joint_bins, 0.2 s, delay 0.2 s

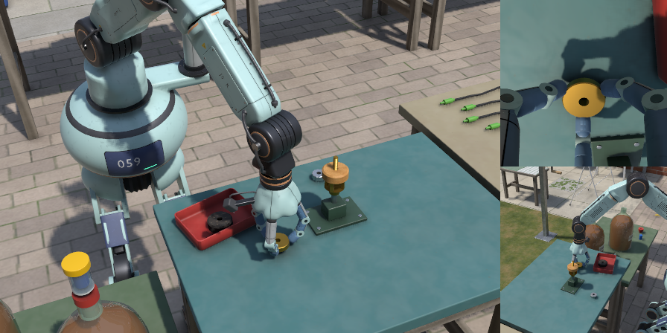R joints -23 40 88 -5 44 -120, 496 218 25, 0 0 -100, -83 56 0, 41, tips 0 -28 146, 25 14 146, -25 14 146. Torso joints 242. Camera 1332 -69 871, -77 22 -60, 31 95 -5

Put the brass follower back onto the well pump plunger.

120 117 122 128 146 135 47 128 128 128 128 128 128 128 128 128 128
